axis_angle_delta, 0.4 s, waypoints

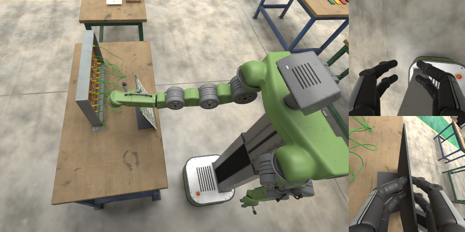R 596 -428 1104, -42 -58 -70, -85 0 52, 0, tips 18 -4 145, 18 9 146, -18 7 146, -18 -6 146. L -146 274 613, -27 11 -96, 96 1 -27, 40, tips 18 28 147, 18 -28 147, -18 -28 147, -18 28 147. Base. Camera 544 304 2112, -14 -48 -87, -99 13 8

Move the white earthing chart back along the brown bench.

right position: -0.6 0.0 0.3; rotation: 0.98 0.15 -0.12 0.3; thumb: -0.1 2.6 -1.7; index: 0.0 -4.6 -4.0; middle: 0.0 -4.1 -3.2; ring: 0.0 3.4 -2.2
left position: -0.3 0.0 -0.1; rotation: 0.05 -1.00 -0.01 0.2; gripper: 4.0; thumb: 0.0 0.0 0.0; index: 0.0 0.0 0.0; middle: 0.0 0.0 0.0; ring: 0.0 0.0 0.0
base: 2.9 0.0 0.0
